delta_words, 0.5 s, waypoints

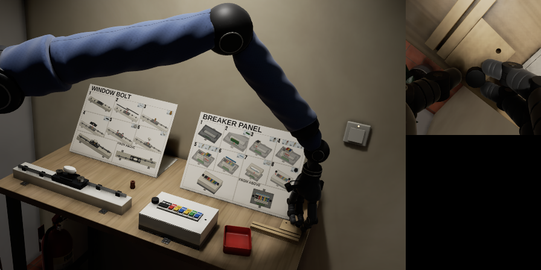R 398 787 1163, 0 100 1, -27 -1 96, 23, tips 0 -26 176, 15 19 178, -15 20 178. Base. Camera 829, 4 40 92, 100 -9 0

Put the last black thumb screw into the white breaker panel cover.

R right 0 close 8t500505498i500495499m500496499 B500500500
